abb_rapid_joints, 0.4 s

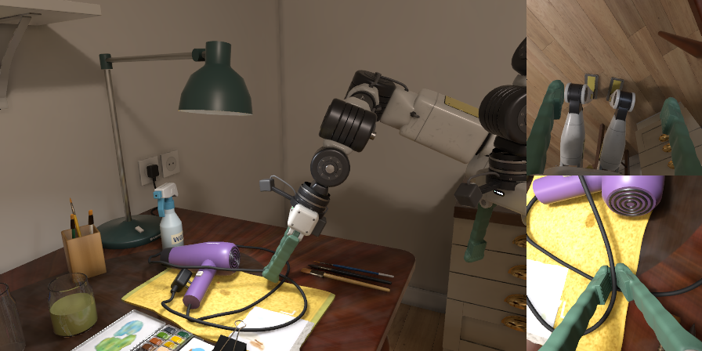R joints -16 147 68 100 -74 -5 -3, 764 -289 35, 46 -11 -88, -36 -93 -8, 3. L joints 169 0 -86 102 -84 40 -164, 457 -27 115, -9 0 -100, 0 -100 0, 124. Torso joints 123. Camera 946 408 441, -23 -94 -27, -97 25 -4
T_ROB_R: MoveAbsJ [-16.4,146.5,67.6,99.6,-73.9,-5.1,-3.2], vmax, fine, tool0;
T_ROB_R: g_MoveTo 3.2;
T_ROB_L: MoveAbsJ [169.5,0.3,-85.8,102.2,-84.2,39.7,-164.4], vmax, fine, tool0;
T_ROB_L: g_MoveTo 124.0;
Set_torso [122.7];

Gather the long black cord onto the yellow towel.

T_ROB_R: MoveAbsJ [-16.2,146.6,67.4,99.4,-74.2,-4.7,-4.0], vmax, fine, tool0;
T_ROB_R: g_MoveTo 0.0;
